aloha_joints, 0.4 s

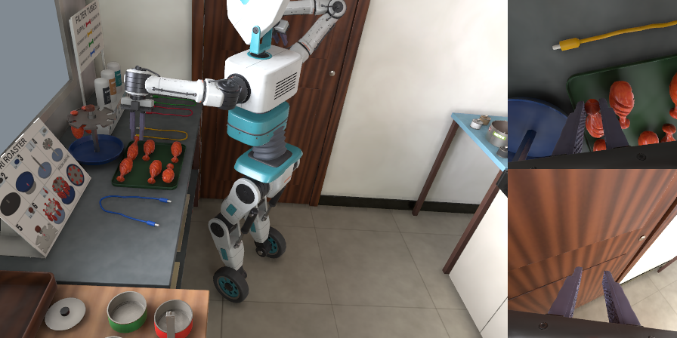R joints 25 138 14 139 -67 108 -58, 219 -446 1199, 5 -70 -71, -100 -6 0, 36. L joints 102 45 -118 94 -87 89 -12, 447 332 882, -17 27 -95, -85 -52 0, 24. Torso joints 362. Base. Camera -715 1309 1793, 41 -71 -58, -83 -55 10
[1.775, 0.791, -2.051, 1.641, -1.515, 1.552, -0.213, 0.19, 0.440, 2.407, 0.247, 2.424, -1.161, 1.884, -1.008, 0.28, 0.362, 0.000, 0.000, 0.000]

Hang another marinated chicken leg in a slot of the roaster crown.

[1.837, 1.073, -1.976, 1.810, -1.501, 1.421, -0.311, 0.17, 0.441, 2.406, 0.246, 2.424, -1.161, 1.884, -1.008, 0.28, 0.362, 0.000, 0.000, 0.000]
